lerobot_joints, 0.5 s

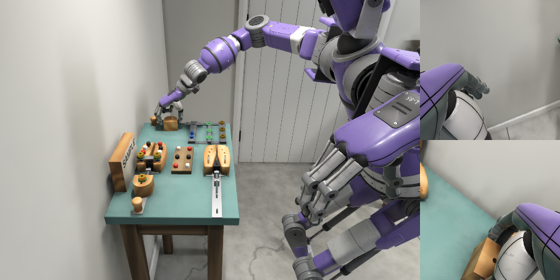R joints 127 58 -121 91 -116 34 -133, 606 -310 34, 0 0 -100, 100 8 0, 50, tips 15 14 124, 24 79 125, 6 79 125, -10 40 66. L joints 130 119 -53 128 102 -93 21, 269 441 332, 0 0 -100, -98 -18 0, 96, tips 15 12 123, 21 -106 124, 4 -106 125, -13 -107 122. Torso joints 364. Base. Camera 438 709 573, 1 -85 -52, -100 -1 0
{"right_j1.pos": 127.5, "right_j2.pos": 58.1, "right_j3.pos": -120.9, "right_j4.pos": 91.1, "right_j5.pos": -116.2, "right_j6.pos": 33.9, "right_j7.pos": -133.0, "right_grip.pos": 53, "right_thumb_x.pos": 14.9, "right_thumb_y.pos": 13.7, "right_thumb_z.pos": 124.2, "right_index_x.pos": 23.7, "right_index_y.pos": 79.1, "right_index_z.pos": 125.1, "right_middle_x.pos": 6.4, "right_middle_y.pos": 79.1, "right_middle_z.pos": 125.0, "right_ring_x.pos": -10.0, "right_ring_y.pos": 40.2, "right_ring_z.pos": 65.6, "left_j1.pos": 129.6, "left_j2.pos": 119.3, "left_j3.pos": -52.7, "left_j4.pos": 127.9, "left_j5.pos": 102.2, "left_j6.pos": -93.0, "left_j7.pos": 21.1, "left_grip.pos": 100, "left_thumb_x.pos": 15.1, "left_thumb_y.pos": 12.0, "left_thumb_z.pos": 123.1, "left_index_x.pos": 21.1, "left_index_y.pos": -105.7, "left_index_z.pos": 124.2, "left_middle_x.pos": 4.0, "left_middle_y.pos": -106.2, "left_middle_z.pos": 125.3, "left_ring_x.pos": -12.5, "left_ring_y.pos": -106.9, "left_ring_z.pos": 121.5, "t1.pos": 363.8, "forward.pos": 0.0, "left.pos": 0.0, "turn_left.pos": 0.0}

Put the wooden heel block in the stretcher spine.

{"right_j1.pos": 129.4, "right_j2.pos": 58.8, "right_j3.pos": -120.2, "right_j4.pos": 93.2, "right_j5.pos": -116.0, "right_j6.pos": 37.2, "right_j7.pos": -131.6, "right_grip.pos": 35, "right_thumb_x.pos": 16.9, "right_thumb_y.pos": 37.6, "right_thumb_z.pos": 120.2, "right_index_x.pos": 22.5, "right_index_y.pos": 66.1, "right_index_z.pos": 123.2, "right_middle_x.pos": 5.6, "right_middle_y.pos": 66.0, "right_middle_z.pos": 121.9, "right_ring_x.pos": -10.0, "right_ring_y.pos": 40.2, "right_ring_z.pos": 59.9, "left_j1.pos": 129.6, "left_j2.pos": 119.4, "left_j3.pos": -52.7, "left_j4.pos": 127.9, "left_j5.pos": 102.2, "left_j6.pos": -93.0, "left_j7.pos": 21.1, "left_grip.pos": 100, "left_thumb_x.pos": 15.1, "left_thumb_y.pos": 12.0, "left_thumb_z.pos": 123.1, "left_index_x.pos": 21.1, "left_index_y.pos": -105.7, "left_index_z.pos": 124.2, "left_middle_x.pos": 4.0, "left_middle_y.pos": -106.2, "left_middle_z.pos": 125.3, "left_ring_x.pos": -12.5, "left_ring_y.pos": -106.9, "left_ring_z.pos": 121.5, "t1.pos": 363.8, "forward.pos": -0.2, "left.pos": -0.2, "turn_left.pos": 0.0}
